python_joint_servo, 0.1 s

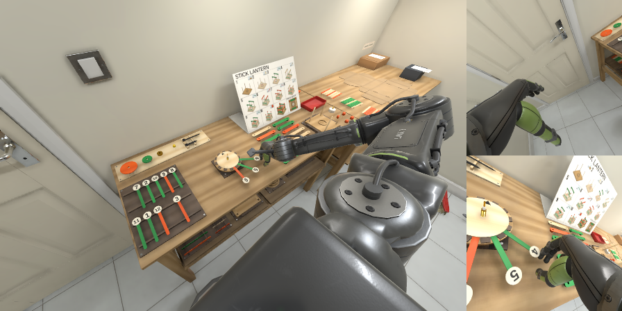R joints 75 91 -114 118 18 -52 101, 361 -479 25, 5 -3 -100, 80 -59 6, 18, tips 15 30 124, 25 64 126, 6 63 125, -10 40 66, -22 39 60. L joints -24 74 69 113 86 -100 8, 323 493 345, 0 0 -100, -100 0 0, 96, tips 15 12 123, 21 -106 124, 4 -106 125, -13 -107 122, -28 -104 102. Torso joints 444. Base. Head -41 48. Camera 80 -52 606, 51 -44 -74, -66 -75 0
right.servo_j([1.301, 1.592, -1.994, 2.056, 0.319, -0.901, 1.765])
right.gripper.move(0.018)
right.move_thumb(0.015, 0.030, 0.124)
right.move_index(0.025, 0.064, 0.126)
right.move_middle(0.006, 0.063, 0.125)
right.move_ring(-0.010, 0.040, 0.066)
right.move_little(-0.022, 0.039, 0.060)
left.servo_j([-0.416, 1.283, 1.206, 1.980, 1.494, -1.743, 0.141])
left.gripper.move(0.096)
left.move_thumb(0.015, 0.012, 0.123)
left.move_index(0.021, -0.106, 0.124)
left.move_middle(0.004, -0.106, 0.125)
left.move_ring(-0.013, -0.107, 0.122)
left.move_little(-0.028, -0.104, 0.102)
torso.move(0.444)
base.move(0.000, 0.000, 0.000)
head.move(-0.717, 0.837)

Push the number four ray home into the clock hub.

right.servo_j([1.314, 1.616, -1.971, 2.078, 0.353, -0.912, 1.721])
right.gripper.move(0.019)
right.move_thumb(0.015, 0.031, 0.124)
right.move_index(0.026, 0.065, 0.125)
right.move_middle(0.006, 0.064, 0.125)
right.move_little(-0.021, 0.039, 0.060)
